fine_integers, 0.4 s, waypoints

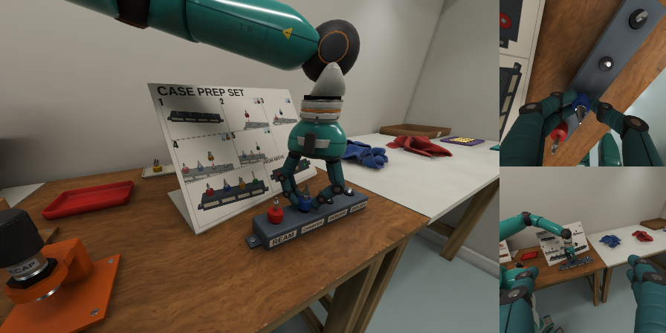R 277 -248 430, 57 74 -35, 78 -62 -4, 126, tips 0 -75 146, 12 74 147, -12 74 147. L 456 154 60, 0 0 -100, 12 -99 0, 17, tips 0 17 145, 12 -16 146, -12 -17 146. Head 41 22. Camera 179 60 239, 70 60 -38, 65 -76 0
27654,-24812,42995,-20148,-9405,-13748,12610,0,-7489,14558,1152,7362,14674,-1152,7363,14674,45561,15404,6043,-31356,-1919,-73,1661,0,1687,14470,1152,-1628,14561,-1151,-1741,14610,7083,3909

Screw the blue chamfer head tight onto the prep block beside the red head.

27662,-24810,43004,-20138,-9418,-13742,12610,0,-7487,14559,1152,7360,14675,-1152,7360,14675,45319,15362,6012,-29060,11956,-60,110,0,-23,13768,1152,-630,14160,-1152,-237,14004,7074,3906
